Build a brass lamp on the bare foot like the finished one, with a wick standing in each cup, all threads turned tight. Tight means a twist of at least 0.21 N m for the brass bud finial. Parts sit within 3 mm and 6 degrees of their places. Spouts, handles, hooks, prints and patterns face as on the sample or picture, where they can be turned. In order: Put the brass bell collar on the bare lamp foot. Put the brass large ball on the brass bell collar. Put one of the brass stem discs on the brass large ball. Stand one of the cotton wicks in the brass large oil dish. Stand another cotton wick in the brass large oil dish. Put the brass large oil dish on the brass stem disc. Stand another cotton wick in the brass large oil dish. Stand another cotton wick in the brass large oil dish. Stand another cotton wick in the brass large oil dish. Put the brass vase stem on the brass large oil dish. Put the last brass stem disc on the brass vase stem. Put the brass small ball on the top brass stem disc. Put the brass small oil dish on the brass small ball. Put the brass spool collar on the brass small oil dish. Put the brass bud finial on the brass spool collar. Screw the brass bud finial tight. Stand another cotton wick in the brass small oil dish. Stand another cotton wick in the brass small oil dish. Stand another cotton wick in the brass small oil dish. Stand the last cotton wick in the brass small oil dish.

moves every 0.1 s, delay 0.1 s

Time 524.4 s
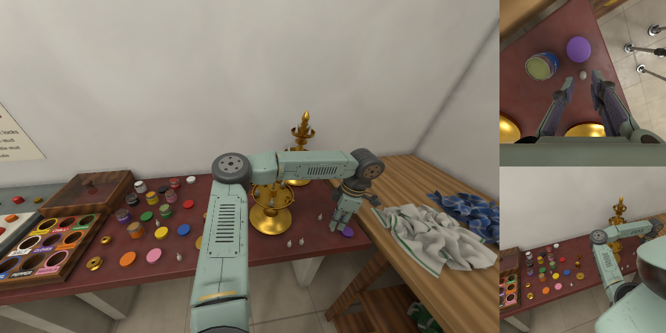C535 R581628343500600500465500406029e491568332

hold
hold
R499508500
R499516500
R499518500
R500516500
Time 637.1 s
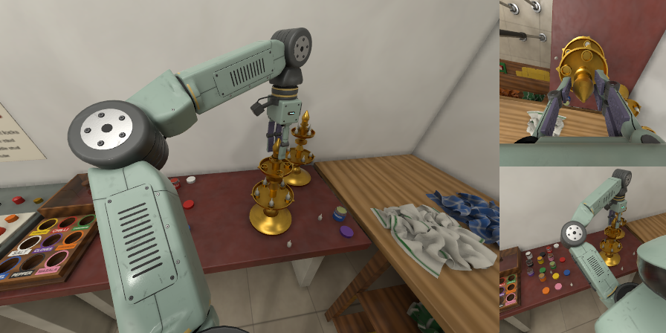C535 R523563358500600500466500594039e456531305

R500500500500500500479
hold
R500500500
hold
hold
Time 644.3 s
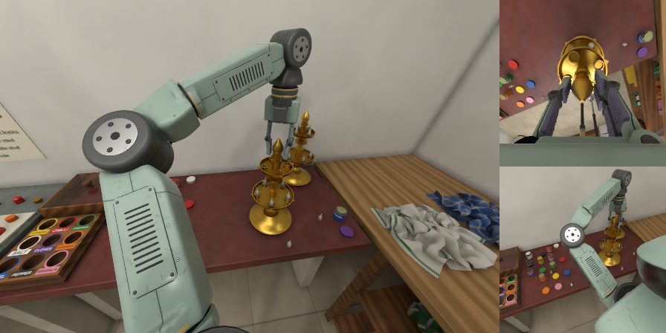C536 R523563358500600500598500479039e456534308

R500500500500450500500e500501500
R500500500500450500500e500499499
R500500500500450500500e500499499
R500500500500449500500e500502501
R500500500500460500500e500503502
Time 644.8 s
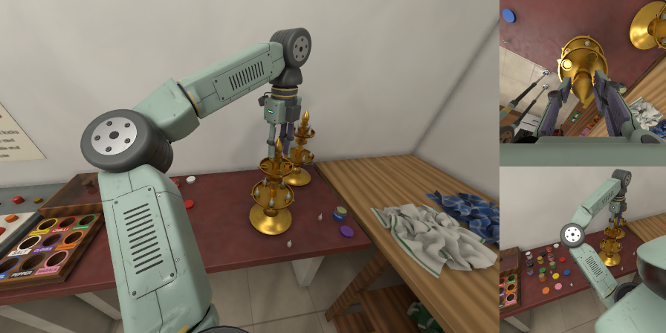C535 R523563358500600500573500568039e455534308

R500500500500482500500
hold
hold
R500500500500501500478
hold
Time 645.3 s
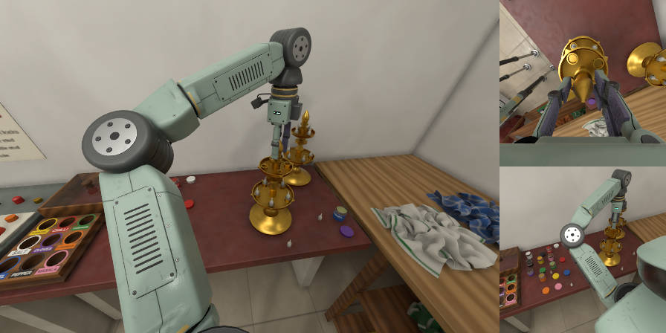C535 R523563358500600500544500590039e455535308

R500500500500500500500
hold
R500500500
hold
hold
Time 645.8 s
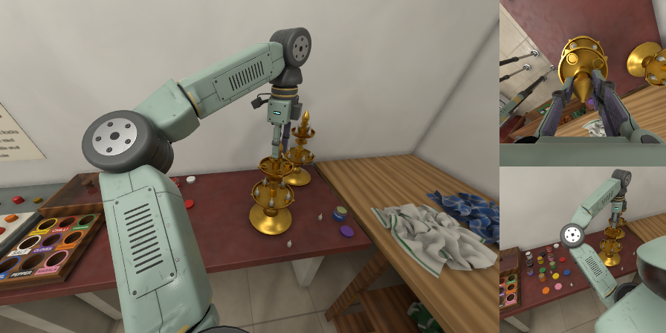C535 R523563358500600500544500590030e455535308

hold
R500500500500522500500
R500500500500544500500
R500500500500552500500
R500500500500551500500
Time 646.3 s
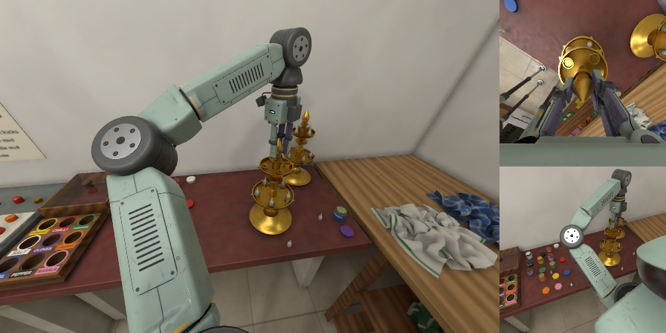C536 R523563358500600500577500564029e455538310

R500500500500553500500
R500500500500552500500e501508506
R500500500500553500500e501502502
R501500500500552500500e501499500
R501500500500553500500e501499500
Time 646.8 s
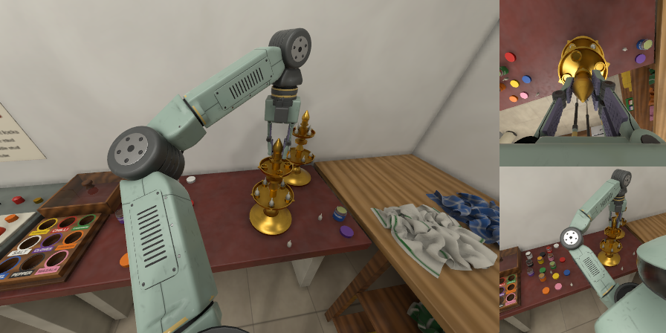C535 R523563358500600500595500470029e456543314

R501500500500552500500e500499500
R501500500500553500500e500499500
R501500500500553500500e501500500
R501500500500553500500e501500500
R501499500500552500500e501500500
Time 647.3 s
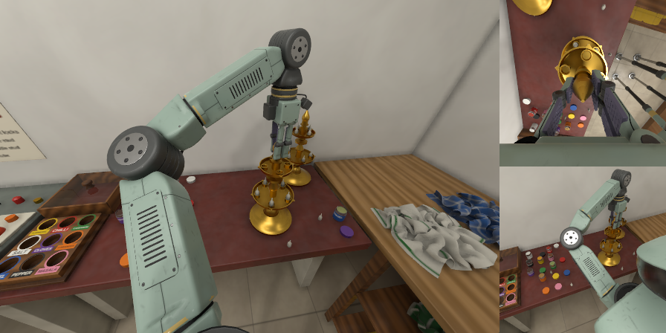C535 R523563358500600500527500404029e456543314

R501499499500553500500e500499500
R501499499500552500500e500499500
R501499499500553500500e500500500
R500499499500553500500e500500500
R500499500500553500500e500500500
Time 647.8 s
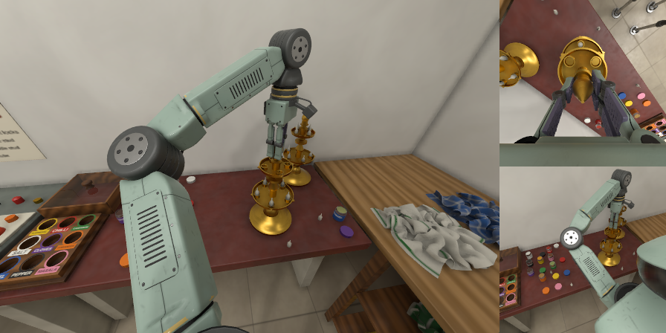C535 R523563358500600500434500425029e456543314

R500499500500550500500e500500500
R500499500500532500500
R500499499500511500500
hold
hold
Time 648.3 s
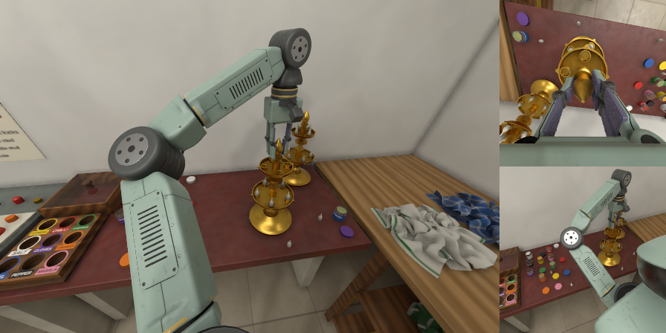C536 R523563358500600500404500472029e456544314

R500500499500515500500e500499499
R500500499500530500500e500499499
R500500499500535500500e500500500
R500499500500533500500e500500500
R500500501500521500500
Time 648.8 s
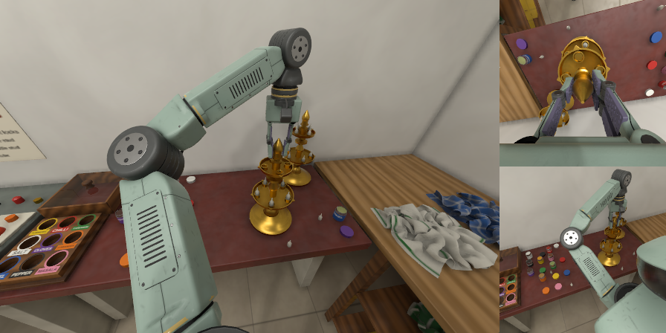C535 R523563358500600500401500513030e456543314

hold
hold
hold
R500500500500515500500e499499499
R500500500500530500500e499499499
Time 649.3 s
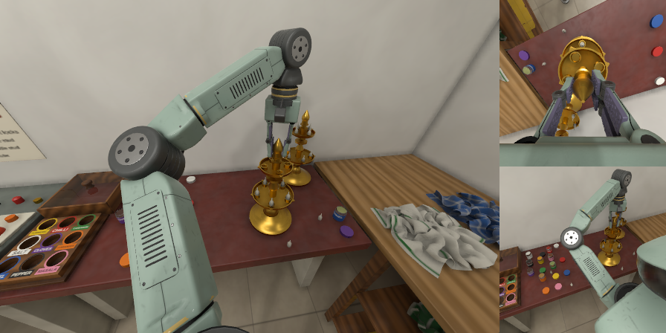C535 R523563358500600500404500527030e456543314

R500500500500534500500e500500500
R500500500500532500500e500501500
R500500499500521500500
hold
hold
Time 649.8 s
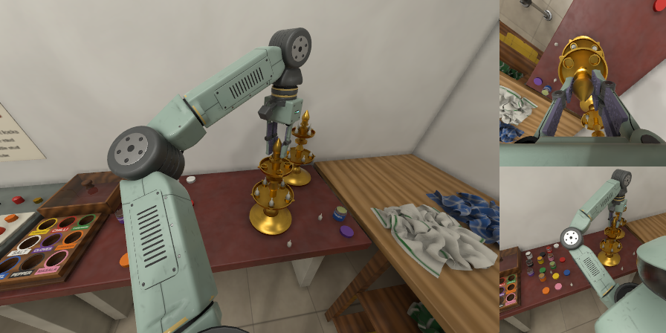C536 R523563358500600500428500569030e456543314

hold
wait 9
R500499500500501500513
hold
hold
hold
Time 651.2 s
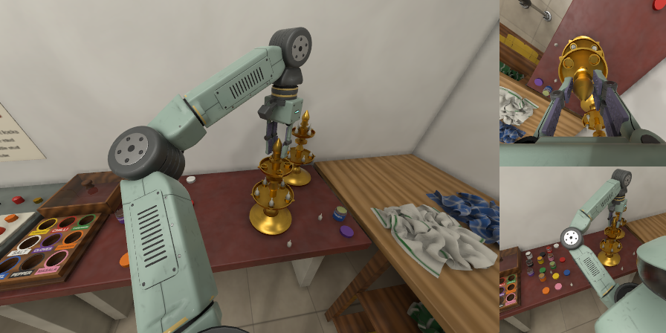C535 R523563358500600500428500570037e456543314

hold
hold
R490498490
R480497479500499500500e476497484
R472499474500497500500e469498478
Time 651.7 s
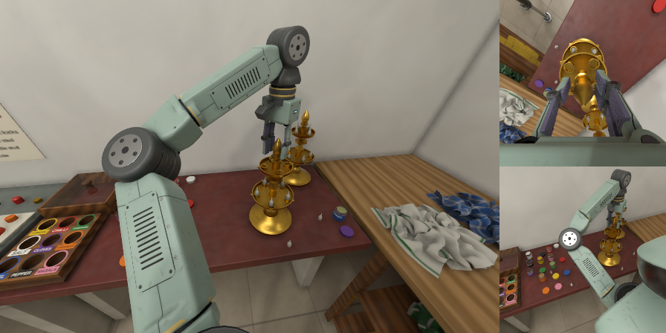C536 R520562355500600500428500570042e454543313

R470504475500493500487
R470512481499488500500
R469519485499484500500
R470522487499482500500
R471522487499482500500
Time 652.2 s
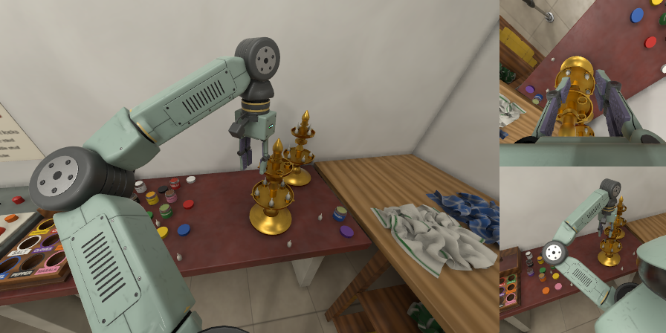C535 R504568344500600501416500554042e437546301

R470522486499482500500
R471522487500482500500e475500465
R470522487500482500500e478492458
R470521486500482500500e480499462
R470522487500482500500e482507468
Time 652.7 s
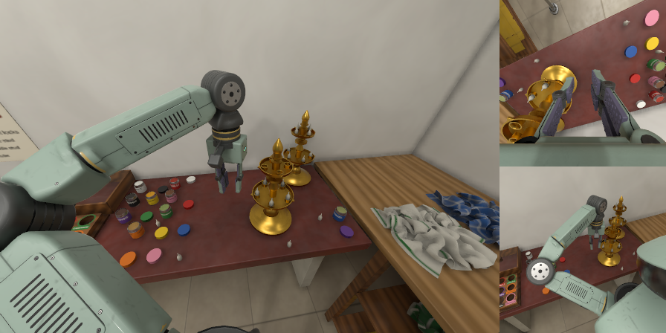C535 R487581337500600500402500521029e422548284

R470523487499482500500
R471522487499482500500
R471521487500482500500
R470522486500482500500
R470522486500482501500
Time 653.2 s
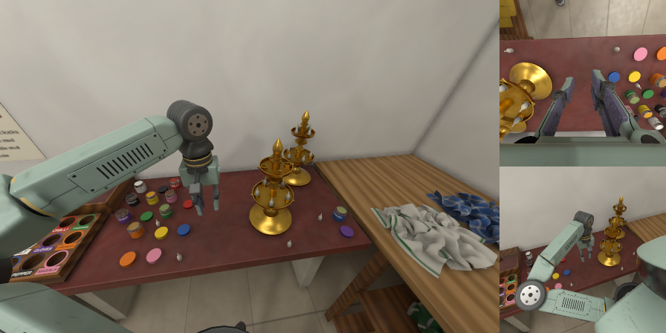C535 R471593329500600500401500486029e413554266

R470522487500482500500
R470522487500482500500
R470522486500482500500e495509467
R471522487500482500500e497507468
R472527488500483501500
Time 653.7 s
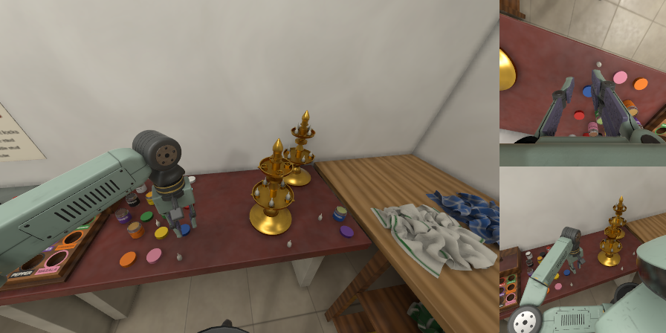C535 R454606322500600501412501453029e408561247

R475532489500485501500
R482536492499489500500
R491536496500494500500
R497529498
R499519499
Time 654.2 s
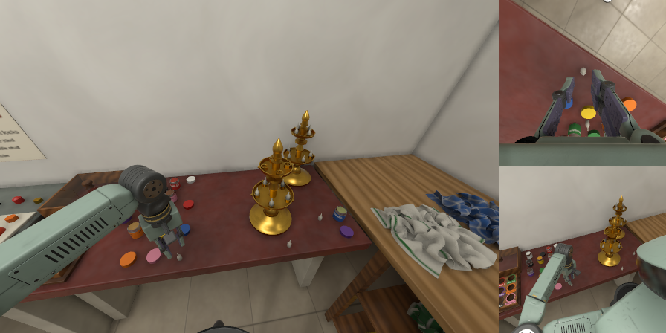C536 R445624318500600500423500436029e406569236

R500510500
R500504501
R500501500
hold
R500500500
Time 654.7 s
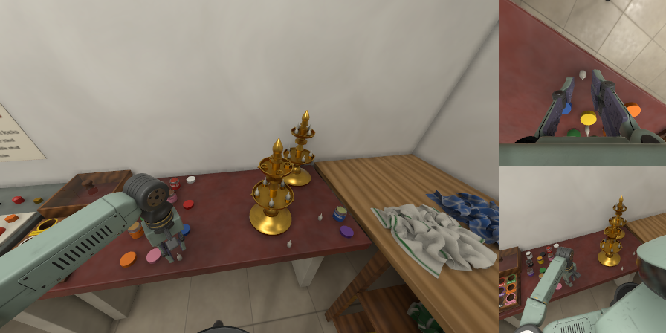C535 R444628317500600500423500436029e406572235

hold
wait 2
R501508500
R501515500
R500517500
R500515500
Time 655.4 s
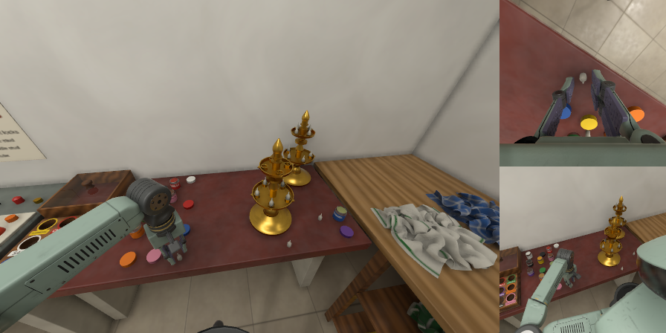C536 R445632317500600500423500436029e406573236

R501511500
R500507500
R500504500
hold
hold
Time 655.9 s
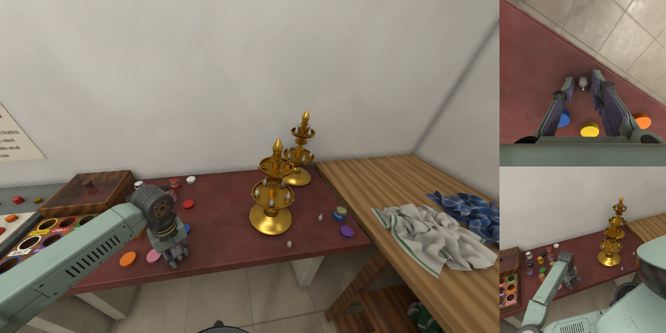C535 R445637318500600500423500436029e406576236

hold
R500500500500500500480
hold
hold
hold
hold
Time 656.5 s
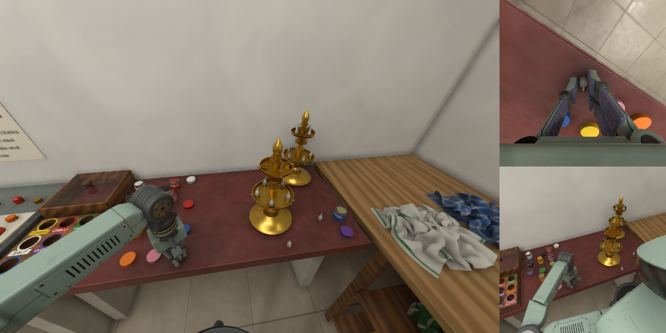C535 R445637318500600500423500436012e406576236

hold
R500494500
R500484500
R500471500
R501459500
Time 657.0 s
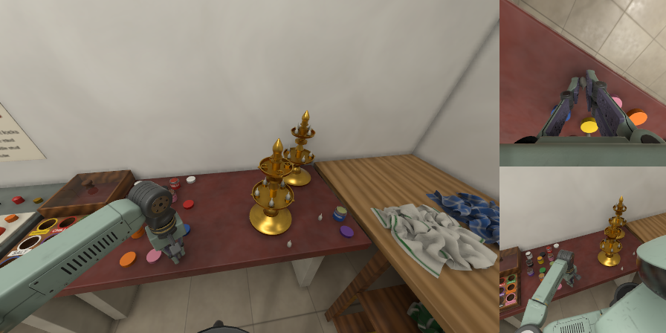C536 R445632317500600500423500436011e406574236

R505453502
R513453506499501500500
R522458509499502500500
R531464513500502500500
R537469515500502500500
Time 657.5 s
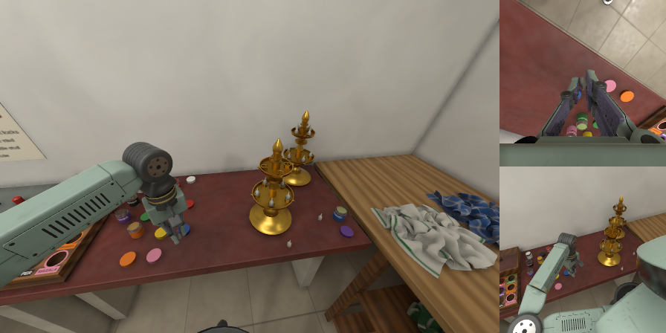C535 R452608320499600500422500438010e408561241

R541471516500502499500
R541473516500503499500
R540474516500503500500
R541473516500502500500e519474535
R541473517500502499500e521477535
